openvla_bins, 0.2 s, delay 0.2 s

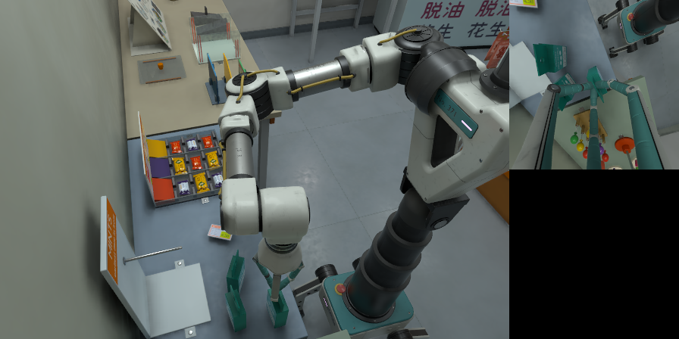R 47 262 782, 0 67 74, 78 46 -41, 0, tips 0 -5 199, 7 4 200, -5 2 199. Camera 886, 1 -67 -74

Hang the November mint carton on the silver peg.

128 124 123 128 128 128 5 128 128 128 128 128 128 128 128 128
